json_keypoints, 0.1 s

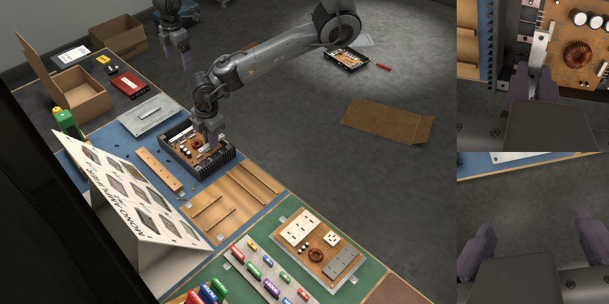R 110 -220 172, 0 0 -100, 0 -100 0, 94. L 223 76 72, 0 0 -100, 0 -100 0, 13. Base. Camera 645 706 868, -40 -53 -75, -74 66 -7
{"right": {"points": [109.2, -219.7, 292.2, 109.6, -163.1, 172.0, 109.5, -277.1, 172.4]}, "left": {"points": [223.3, 76.1, 192.0, 223.3, 59.2, 72.1, 223.1, 92.5, 72.0]}, "base": [0.0, 0.0, 0.000]}

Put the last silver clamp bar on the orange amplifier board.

{"left": {"points": [232.3, 81.8, 187.5, 232.2, 67.2, 67.6, 232.1, 95.9, 67.5]}}
